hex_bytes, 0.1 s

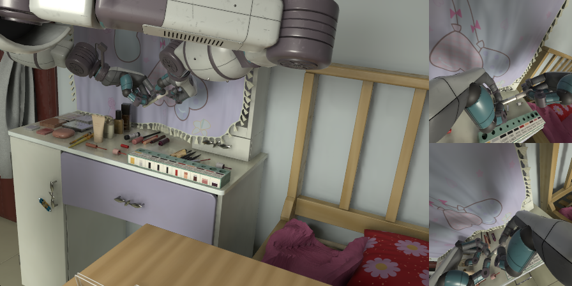R -134 319 1334, -64 57 52, 76 40 51, 0, tips 24 43 133, 28 69 135, 9 54 84. L -184 360 1370, 63 64 -44, -57 0 -82, 0, tips 25 -44 134, 28 -69 136, 9 -56 78. Base. Camera 551, 3 33 94, 100 -8 0

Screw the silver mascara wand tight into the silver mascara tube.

7FF7F68097F07D7A44FFF8008008008008008008007FD7E2800800800800800800FFF800800800800800800800800800800800800
